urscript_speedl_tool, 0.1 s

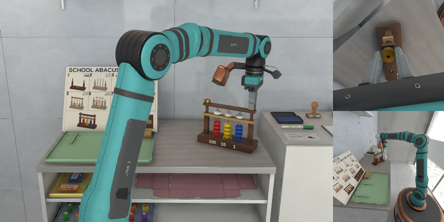R 326 418 1340, 0 100 0, -43 0 -90, 24. Camera 599, 0 31 95, 100 0 0

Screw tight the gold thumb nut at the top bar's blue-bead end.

speedl(in_tool([-0.001, 0.000, 0.000, 0.00, 0.01, 2.03]), a=5)
rq_move(255)
